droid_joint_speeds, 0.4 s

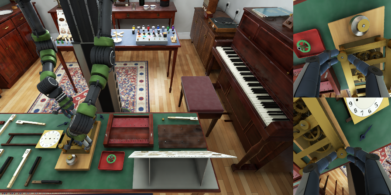R joints -21 -12 98 31 -61 125, 388 -54 906, -1 -2 -100, -40 -92 2, 23, tips 0 -21 146, 12 18 146, -12 19 146. L joints -10 28 48 38 -86 73, 581 69 905, 0 1 -100, -36 -93 -1, 22, tips 0 22 145, 12 -16 146, -12 -17 146. Torso joints 817. Base. Camera 981 401 1655, -71 0 -71, 1 100 -1

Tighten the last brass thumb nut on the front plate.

[0.05, 0.35, -0.35, 0.07, -1.27, -1.60, 0.81, 0.000, 0.000, 0.000, 0.000, 0.003, 0.000, 0.000, 0.000, 0.000, -0.12, -0.39, 0.57, -0.48, 1.14, 2.00, 0.83, 0.000, -0.005, 0.000, 0.000, -0.002, 0.000, 0.000, 0.000, 0.000, 0.000, 0.000, 0.000, 0.000]
